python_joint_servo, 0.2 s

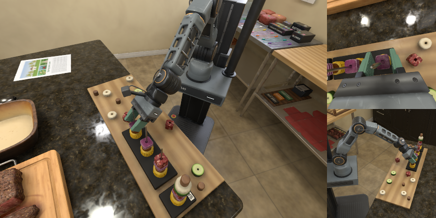R joints 1 27 99 -61 23 -101, 644 -78 105, 62 -35 -70, -50 -87 0, 41. Torso joints 495. Base. Camera 908 151 552, -62 -27 -74, -45 89 5
arm.servo_j([0.024, 0.471, 1.732, -1.062, 0.400, -1.754])
arm.gripper.move(0.041)
torso.move(0.495)
base.move(0.000, 0.000, 0.000)

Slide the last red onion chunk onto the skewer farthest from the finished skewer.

arm.servo_j([0.023, 0.472, 1.731, -1.055, 0.402, -1.761])
arm.gripper.move(0.044)
